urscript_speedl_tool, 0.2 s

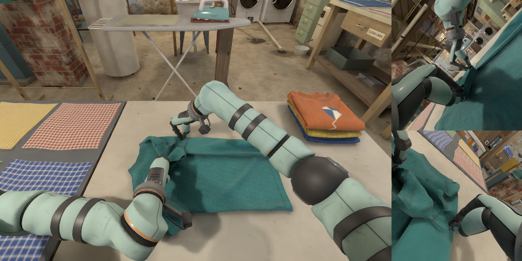R -48 437 418, 0 100 0, -94 0 34, 0, tips 10 35 104, 15 39 104, 4 39 105. L -81 424 282, 0 84 55, 0 55 -84, 0, tips 11 -32 105, 14 -43 106, 4 -41 105. Base. Head 0 28. Camera 451, 0 70 72, 100 0 0

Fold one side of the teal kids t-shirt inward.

speedl(in_tool([0.000, 0.000, 0.000, 0.00, 0.00, 0.00]), a=5) # right
rq_move(254) # right
set_thumb([0.000, 0.000, 0.000]) # right
set_index([0.000, 0.000, 0.000]) # right
set_middle([0.000, 0.000, 0.000]) # right
speedl(in_tool([0.000, 0.000, 0.000, 0.00, 0.00, 0.00]), a=5) # left
rq_move(255) # left
set_thumb([-0.001, 0.008, 0.005]) # left
set_index([0.002, -0.008, 0.004]) # left
set_middle([-0.004, -0.013, 0.003]) # left
set_base([0.000, 0.000, 0.00])
set_head([0.00, 0.00])
